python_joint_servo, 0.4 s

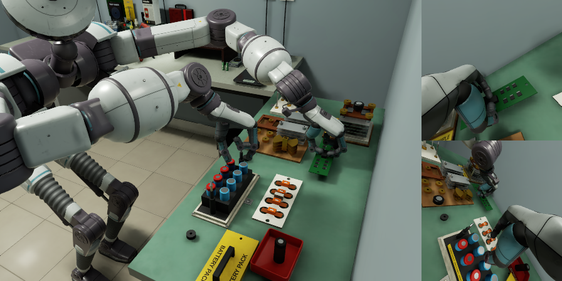R joints 140 36 -97 113 66 -66 49, 750 10 137, 9 -13 -99, 85 53 1, 23, tips 21 28 153, 22 88 155, 9 54 92. L joints 136 44 -110 85 64 -50 58, 955 260 30, 6 1 -100, -100 -5 -6, 3, tips 25 -41 133, 28 -72 135, 9 -56 79. Torso joints 267. Base. Camera 1040 -680 674, -40 74 -54, 89 45 -5
right.servo_j([2.438, 0.621, -1.700, 1.964, 1.147, -1.153, 0.862])
right.gripper.move(0.023)
right.move_thumb(0.021, 0.028, 0.153)
right.move_index(0.022, 0.088, 0.155)
right.move_middle(0.009, 0.054, 0.092)
left.servo_j([2.373, 0.762, -1.927, 1.479, 1.113, -0.872, 1.009])
left.gripper.move(0.003)
left.move_thumb(0.025, -0.041, 0.133)
left.move_index(0.028, -0.072, 0.135)
left.move_middle(0.009, -0.056, 0.079)
torso.move(0.267)
base.move(0.000, 0.000, 0.000)

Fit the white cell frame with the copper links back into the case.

right.servo_j([2.415, 0.502, -1.706, 1.745, 1.105, -1.258, 1.193])
right.move_index(0.022, 0.087, 0.155)
left.servo_j([2.375, 0.763, -1.927, 1.480, 1.114, -0.873, 1.009])
left.gripper.move(0.000)
left.move_thumb(0.026, -0.047, 0.131)
left.move_index(0.029, -0.065, 0.131)
left.move_middle(0.009, -0.055, 0.080)
